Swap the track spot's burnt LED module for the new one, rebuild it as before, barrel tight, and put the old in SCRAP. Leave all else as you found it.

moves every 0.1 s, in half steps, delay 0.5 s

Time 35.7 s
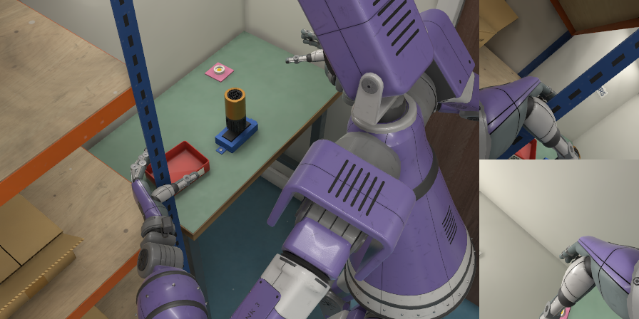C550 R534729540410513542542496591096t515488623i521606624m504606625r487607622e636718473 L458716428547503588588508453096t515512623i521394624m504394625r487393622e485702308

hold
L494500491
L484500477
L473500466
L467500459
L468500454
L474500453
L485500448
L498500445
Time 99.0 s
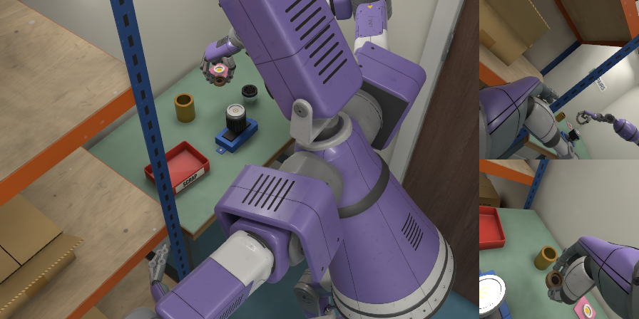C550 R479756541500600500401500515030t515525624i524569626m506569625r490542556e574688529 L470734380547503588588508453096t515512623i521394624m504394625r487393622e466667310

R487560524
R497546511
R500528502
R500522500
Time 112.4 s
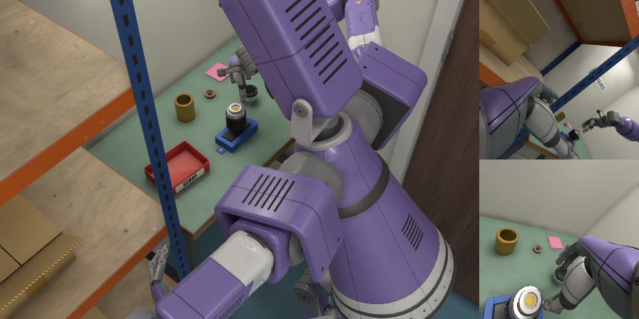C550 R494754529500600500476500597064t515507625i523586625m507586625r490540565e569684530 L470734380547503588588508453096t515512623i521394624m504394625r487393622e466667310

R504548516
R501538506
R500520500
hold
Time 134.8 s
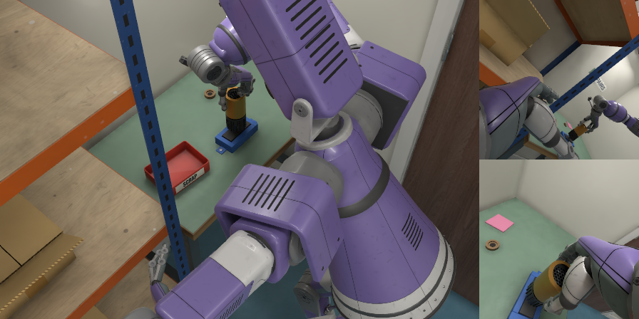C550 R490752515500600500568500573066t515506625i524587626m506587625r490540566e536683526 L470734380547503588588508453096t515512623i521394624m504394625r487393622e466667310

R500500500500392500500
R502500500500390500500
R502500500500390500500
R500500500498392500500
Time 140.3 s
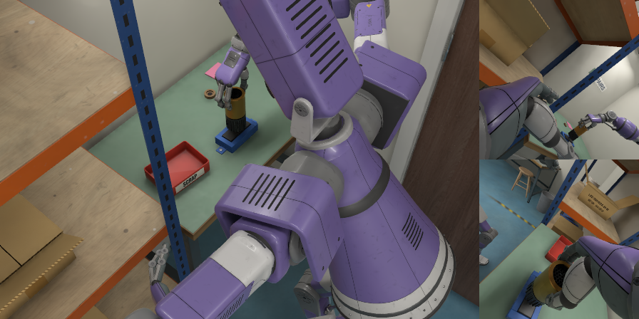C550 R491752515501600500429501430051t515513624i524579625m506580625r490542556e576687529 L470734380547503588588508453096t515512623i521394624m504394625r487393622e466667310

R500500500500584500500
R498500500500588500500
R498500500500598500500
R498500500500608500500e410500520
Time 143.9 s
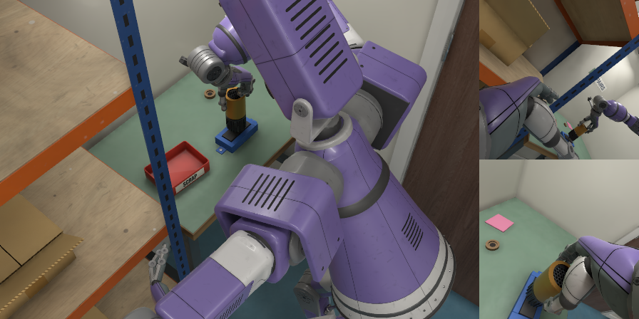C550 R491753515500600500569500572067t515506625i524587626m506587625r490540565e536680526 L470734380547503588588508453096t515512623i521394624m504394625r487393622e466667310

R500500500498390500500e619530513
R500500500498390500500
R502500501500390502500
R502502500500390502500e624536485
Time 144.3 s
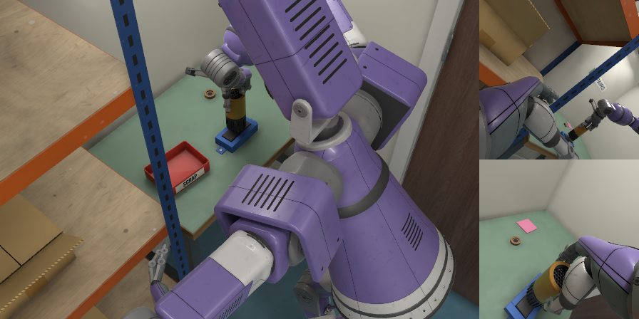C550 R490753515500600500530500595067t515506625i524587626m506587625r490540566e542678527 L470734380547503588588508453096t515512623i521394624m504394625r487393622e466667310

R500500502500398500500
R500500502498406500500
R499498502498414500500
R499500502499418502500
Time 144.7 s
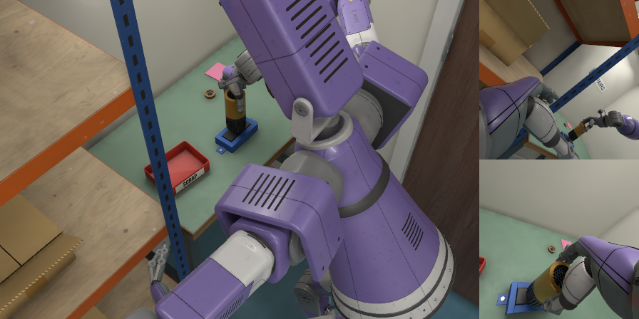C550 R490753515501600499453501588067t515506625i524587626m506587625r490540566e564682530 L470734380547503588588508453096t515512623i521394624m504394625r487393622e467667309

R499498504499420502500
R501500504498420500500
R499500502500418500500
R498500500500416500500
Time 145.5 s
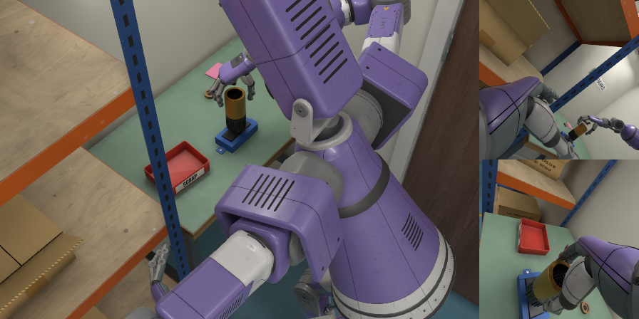C550 R491753515501600500403501476067t515506625i524587626m506587625r490540566e586688527 L470734380547503588588508453096t515512623i521394624m504394625r487393622e466667310

R498500500500388500500e397494501
R500500500502386500500
R500500500502388500500e406494488
R502502500502388500500
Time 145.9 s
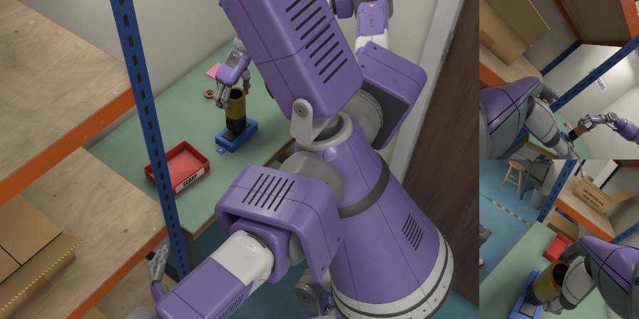C550 R491753515501600501437501422067t515506625i524587626m506587625r490540566e574687529 L470734380547503588588508453096t515512623i521394624m504394625r487393622e466667310

R500500500502388500500e425488482
R500500502501392498500
R500500502502408500500
R500502500502432500500e473492490
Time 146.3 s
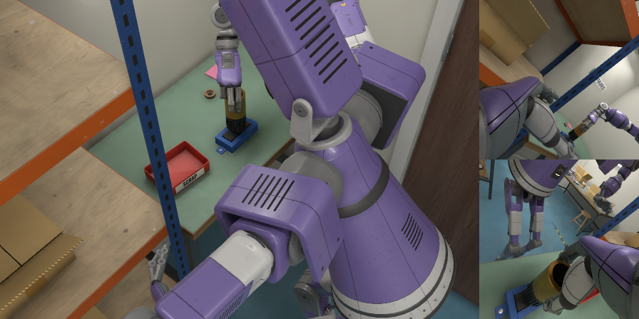C550 R490752515499600500513500401067t515506625i524587626m506587625r490540566e553686530 L470734380547503588588508453096t515512623i521394624m504394625r487393622e466667310

R500500502502460500500
R500500500502484500500
R500500500
hold
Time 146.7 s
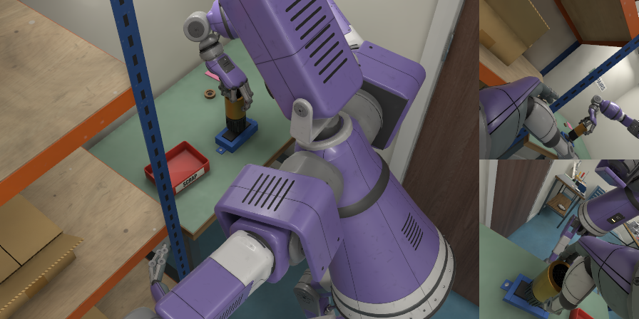C550 R490752515500600499580500440067t515506625i524587626m506587625r490540566e537684527 L470734380547503588588508453096t515512623i521394624m504394625r487393622e466667310

Rt500501500i500499500m500498500
Rt500507500i500493500m500495500
Rt500510500i500490500m500495500
Rt500504500i500495500m500495500
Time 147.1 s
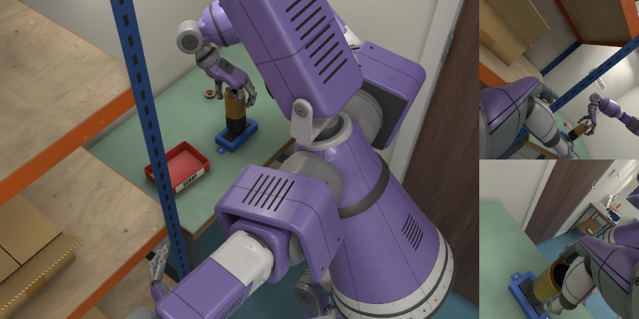C550 R491753515500600500595500470067t515506625i524587626m506587625r490540566e534683525 L470734380547503588588508453096t515512623i521394624m504394625r487393622e466667310

Rt500503500i499500500m500495500
Ri499498500m500498500
Rt501515498i499492499m500494498r500500498
Rt501526495i499486498m500489497r500500497
Rt502530493i499484497m500486496
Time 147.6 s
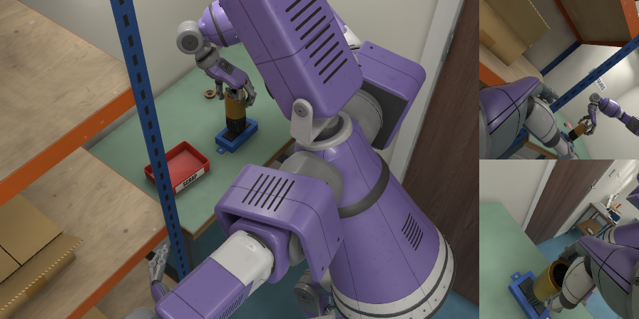C550 R490753515500600500595500469056t515511625i524582626m506583625r490540566e534683525 L470734380547503588588508453096t515512623i521394624m504394625r487393622e466667310

R500500500500518500500i499483497m500485496r500500497
R500500500500540500500t501527495i499484498m499486497r500500497
R500500500500570500500t501524495i499486498m499487497e529504509
R500500500500592500500t502521496i498488498m499489498r500500497
R500500500500608500500t502518497i498490499m500491498e562508517
R500500500500610500500t502516498i499491499m500492499r500501497
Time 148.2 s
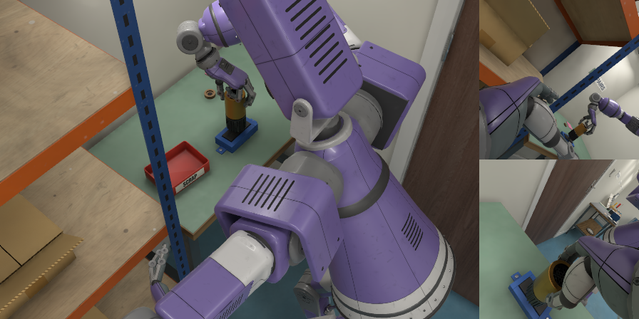C550 R490753515500600500595500469051t516515624i524580625m506580625r490540563e534683525 L470734380547503588588508453096t515512623i521394624m504394625r487393622e466667310

R500500500500608500500t501515498e582502514
R500500500500610500500
R500500500500612502500t501516498r500501499
R500500500500608502500t501517498e603502499
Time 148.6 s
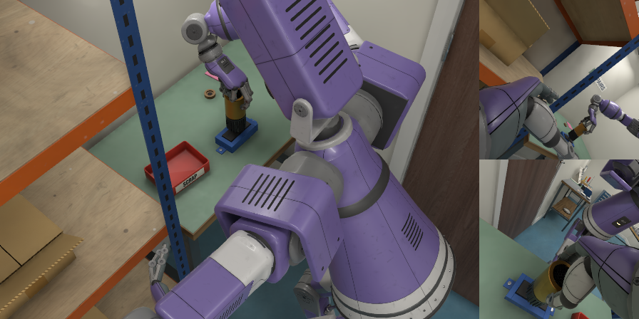C550 R491753515500600500572500431051t515514624i524579625m506580625r490540560e539685527 L470734380547503588588508453096t515512623i521394624m504394625r487393622e466667310

R500500502500612502500
R500502502498610500500
R502502500498600500500t502518497r500501499
R500502500500590500500
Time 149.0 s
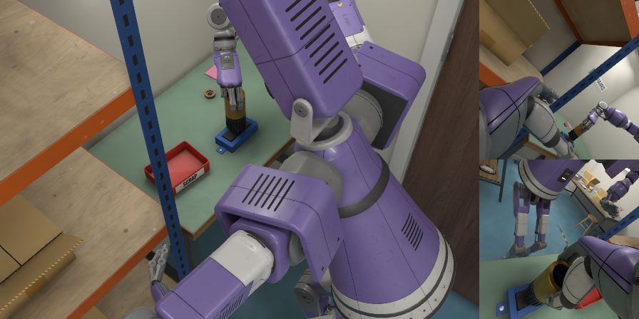C550 R490753515501600501500501400052t515513624i524579625m507580625r490541557e556686530 L470734380547503588588508453096t515512623i521394624m504394625r487393622e466667310

R500502500500584500500
R500502500500580500500i499490499m499491498
R500502500500580500500
R500502500500580500500
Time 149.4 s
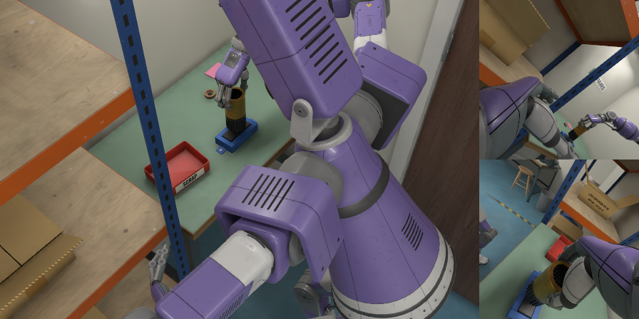C550 R491753515501600500429501430052t515513624i524579625m507580625r490542556e576687529 L470734380547503588588508453096t515512623i521394624m504394625r487393622e466667310

R500500500500584500500
R499500502500590500500
R499500502500598500500
R498500500502604500500
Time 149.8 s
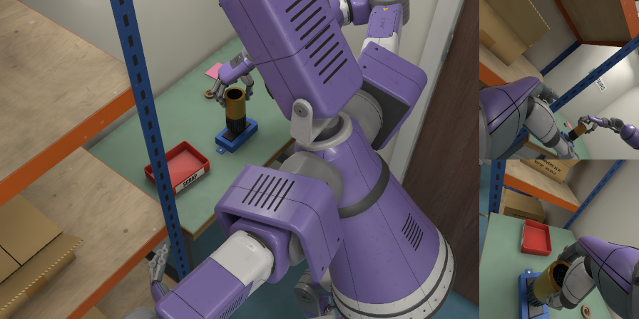C550 R491753515501600500401501484051t515514624i524579625m506580625r490543555e586689526 L470734380547503588588508453096t515512623i521394624m504394625r487393622e466667310

R498500500502612500500
R498500500500612500500t502519497i498490499e372490509
R498500500500610500500
R500500502501612498500e383492492
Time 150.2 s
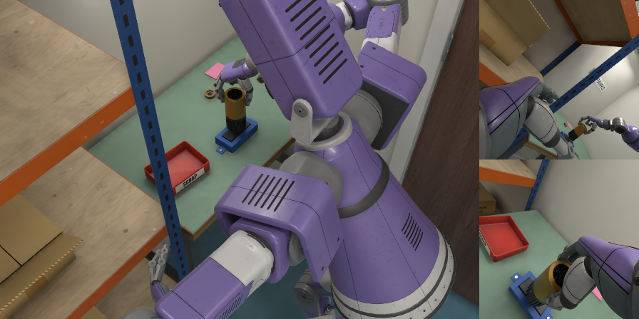C550 R491753515500600499409501542051t515514624i524579625m506580625r490543555e584689527 L470734380547503588588508453096t515512623i521394624m504394625r487393622e466667310

R500502500500612498500e395494485
R500502500500612498500t502520497e406476480
R500500500500594498500e431464480
R500500500500570498500t503520497e450464482
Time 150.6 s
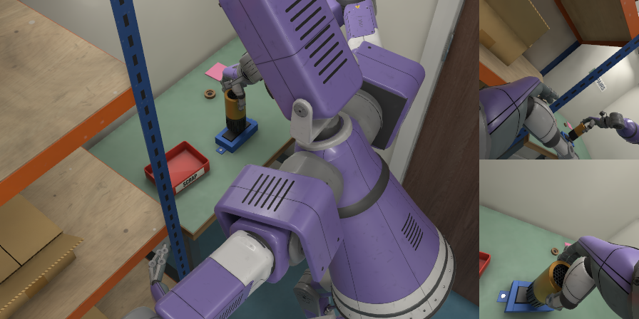C550 R491753515499600499463500593051t515513624i524579625m506580625r490543555e563688531 L470734380547503588588508453096t515512623i521394624m504394625r487393622e466667310

R500500500500542498500
hold
hold
hold
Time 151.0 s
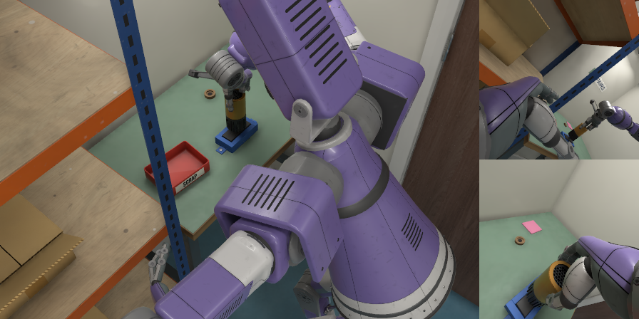C550 R491753515499600500541500591051t515513624i523579625m506580625r490543555e542685528 L470734380547503588588508453096t515512623i521394624m504394625r487393622e466667310

Rt502517498i499491499m500493499
Rt501507500i500496500m500497500
Rt500499500i500501500m500501500
Rt500499500i500501500
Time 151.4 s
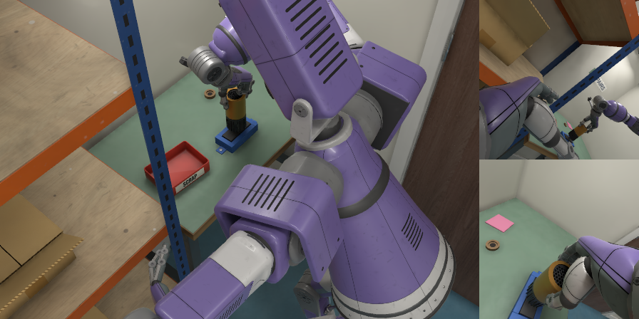C550 R491753515500600501569500572051t515513624i523579625m506580625r490543555e536681526 L470734380547503588588508453096t515512623i521394624m504394625r487393622e466667310

Rt500499500i500502500m500502500
Rt500498500i500502500m500502500
Rt500496500i500504500m500504500r500500501
Rt500495500i500506500m500505500r500498505
Rr500497506
Ri500502500r500498507
Rm501501500r500499506
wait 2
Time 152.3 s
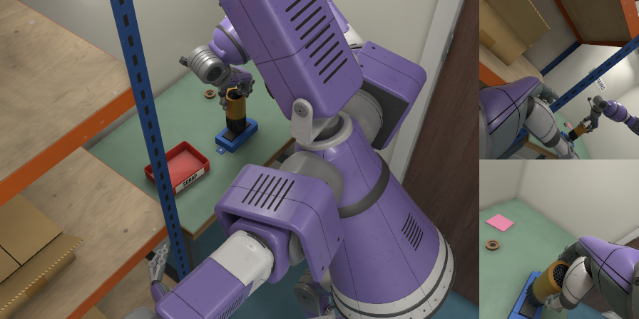C550 R491753515500600500569500572059t515510624i524583626m506583625r490543555e536681526 L470734380547503588588508453096t515512623i521394624m504394625r487393622e466667310

R500500500500484500500
R500500500500460500500e513490503
R500500500500430500500
R500500500498406500500e555486513
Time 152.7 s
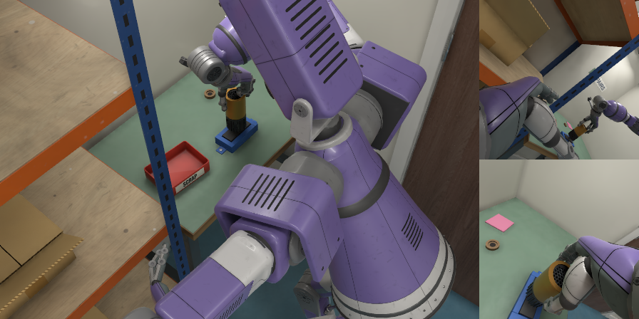C550 R491753515500600500569500572066t515506624i524587626m506587625r490540564e536681526 L470734380547503588588508453096t515512623i521394624m504394625r487393622e466667310

R500498500498392500500
R500500500500390500500
R500500500500392500500
R501500498500392500500e630536507
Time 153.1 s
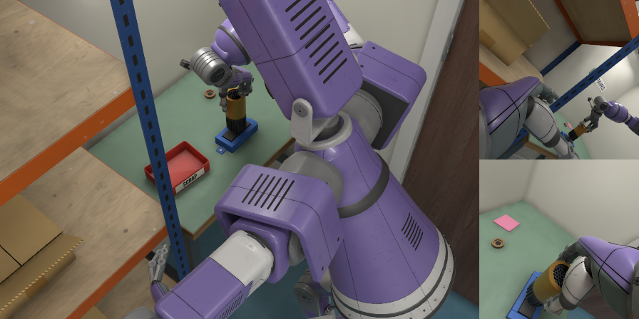C550 R491753515500600500559500581067t515506624i524587626m507587625r490540566e537680526 L470734380547503588588508453096t515512623i521394624m504394625r487393622e466667310

R502500500499390502500
R502502501500390502500
R501500504500398502500
R500500502498406500500
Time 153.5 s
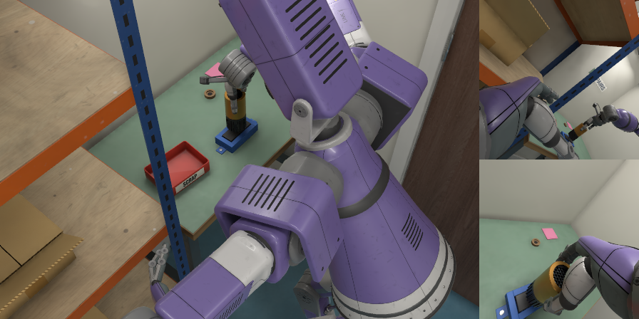C550 R490753515500600500490500600067t515506624i524587626m507587625r490540566e552679529 L470734380547503588588508453096t515512623i521394624m504394625r487393622e466667310

R499500502498414500500
R499498502498418500500
R499498502499420502500
R499500502499422502500
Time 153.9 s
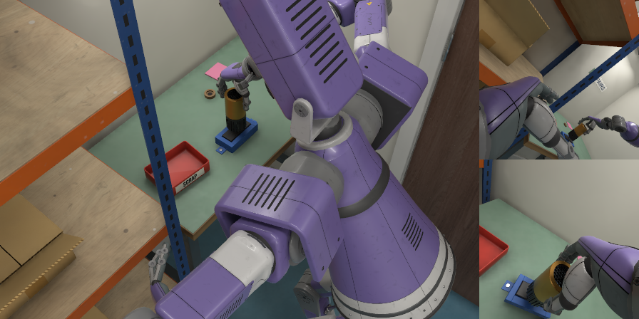C550 R491753515501600500422501563067t515506624i524587626m507587625r490540566e577686529 L470734380547503588588508453096t515512623i521394624m504394625r487393622e466667310

R499500502500418500500
R500500500500418500500
R500500500500410500500
R500500498500396500500
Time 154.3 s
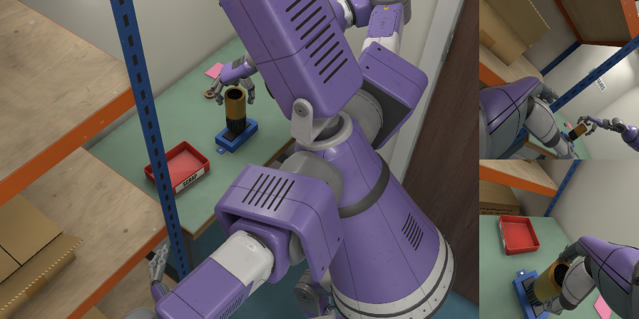C550 R491753515501600500400501503067t515506624i524587626m507587625r490540566e586688526 L470734380547503588588508453096t515512623i521394624m504394625r487393622e466667310

R498500499500388500500
R498500499498388500500
R500500498500390500500
R502500500500392500500
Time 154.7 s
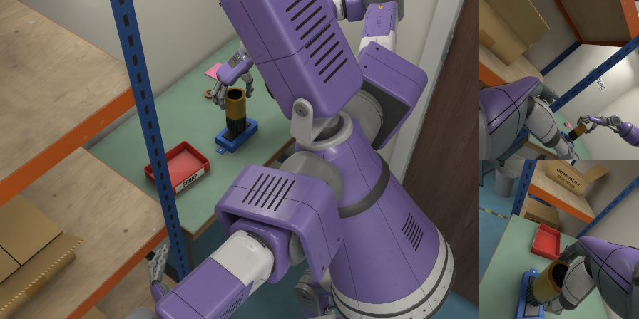C550 R491753515501600500414501449067t515506624i524587626m507587625r490540566e581687528 L470734380547503588588508453096t515512623i521394624m504394625r487393622e466667310

R502500500502388500500e402492489
R500500500501388498500e409482484
R500500500504388499500
R500502502502392500500e438488483
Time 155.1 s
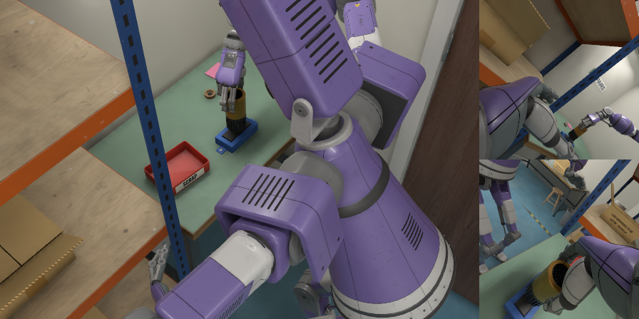C550 R490753515500600500474500403067t515506624i524587626m507587625r490540566e563687531 L470734380547503588588508453096t515512623i521394624m504394625r487393622e466667310

R500500502502408500500
R500500502502430500500
R500500500502460500500
R500500500502484500500
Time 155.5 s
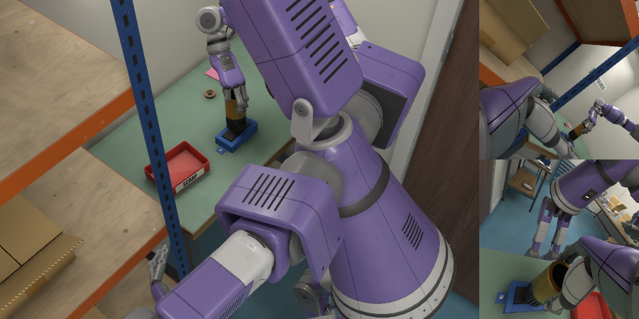C550 R490753515499600499550500414067t515506624i524587626m507587625r490540566e544686529 L470734380547503588588508453096t515512623i521394624m504394625r487393622e466667310

hold
hold
Rt500502500i500499500m500498500
Rt500505500i500496500m500495500
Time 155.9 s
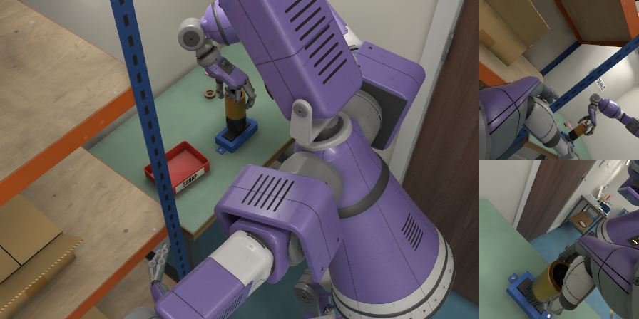C550 R490753515500600499593500463067t515506624i524587626m507587625r490540566e535685526 L470734380547503588588508453096t515512623i521394624m504394625r487393622e466667310

hold
Rt500505500i500496500m500495500
Rt500504500i500496500m500495500
Rt500504500i500495500m500495500
Rt500499500i500495500m499500500
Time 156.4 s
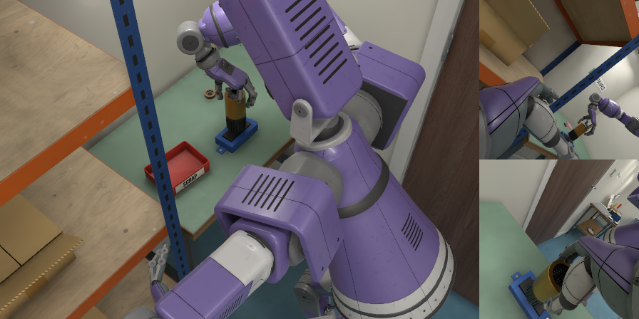C550 R490753515500600500595500470065t515507624i524587626m507586625r490540566e534684526 L470734380547503588588508453096t515512623i521394624m504394625r487393622e466667310

Rt500503500i500499500m500498500
Rt501516498i499494499m500493498r500500498
Rt502527495i499489498m500487497r500500497
R500500500500502500500t502530494i499485498m499485496r500500497
R500500500500518500500t502531493i499483498m499483496r500500497
R500500500500542500500r500500497
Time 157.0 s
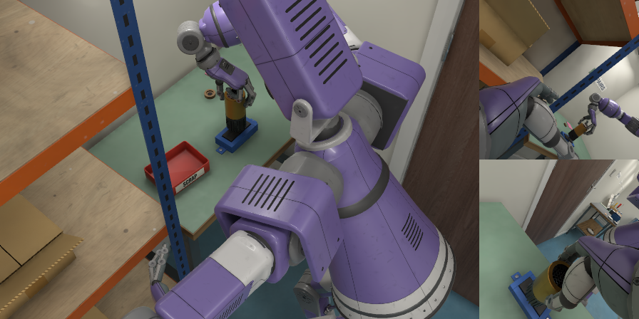C550 R491753515500600500595500470054t515512625i524581626m506580626r490540565e534684526 L470734380547503588588508453096t515512623i521394624m504394625r487393622e466667310

R500500500500572500500e525502508
R500500500500596500500i498484497r500501497
R500500500500610500500
R500500502498614500500e579506517
R500500502498612500500m500484496r500501498
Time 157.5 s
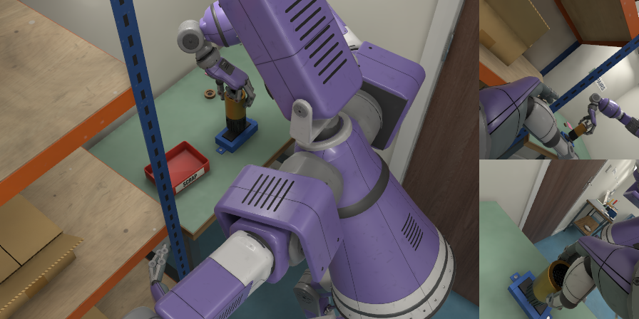C550 R491753515500600500592500461051t515514624i524580626m506579625r490540561e534685526 L470734380547503588588508453096t515512623i521394624m504394625r487393622e466667310

R500502500500614500500
R500502500500614500500e608502504
R502502500500614500500t503532493r500501499
R500500500500612500500
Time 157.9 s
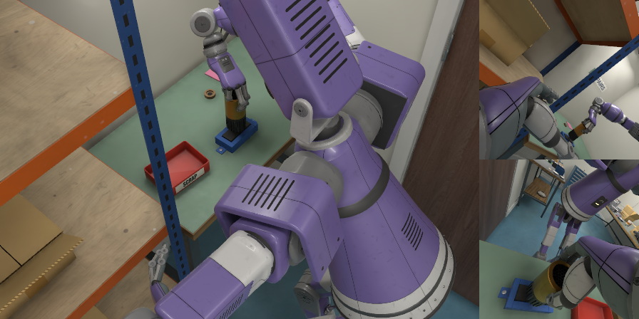C550 R491753515500600500545500411050t515514624i524579625m506579625r490541558e543686528 L470734380547503588588508453096t515512623i521394624m504394625r487393622e466667310

R500502500500608502500
R500502502500598502500e575500485
R502502500500588500500
R500502500500582500500
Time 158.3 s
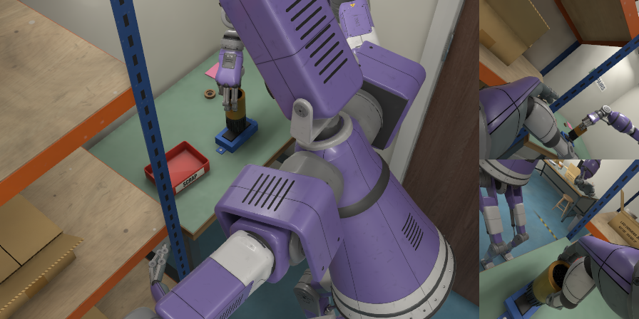C550 R490753515500600500466500406050t514514624i524579625m506579625r490542556e562687531 L470734380547503588588508453096t515512623i521394624m504394625r487393622e466667310

R500502500498578500500
R500502500498578500500
R500502500500578500500
R500502500500586500500
